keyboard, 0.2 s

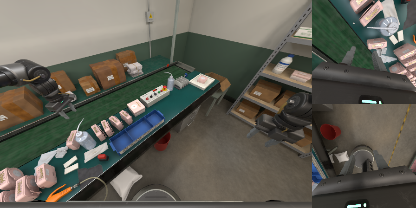R 447 433 204, 0 100 0, 80 0 -60, 56. L -528 501 405, 0 100 0, -16 0 -99, 50. Base. Head 0 46. Camera 741, 0 72 70, 100 0 0

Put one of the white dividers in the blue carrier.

R> d1 L> r1 w1 B 0 0 -6.5
